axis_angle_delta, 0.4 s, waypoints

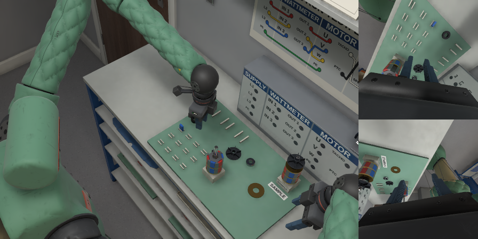R 618 -424 211, -27 37 -89, -81 -59 0, 68. L 606 9 160, 0 0 -100, 87 49 1, 28. Camera 94 -678 1246, 33 53 -78, 85 -53 0

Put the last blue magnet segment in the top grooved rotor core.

right position: 0.1 0.0 0.0; rotation: -0.96 0.12 0.24 0.1
left position: -0.6 4.5 -2.6; rotation: 0.00 0.00 -1.00 50.3
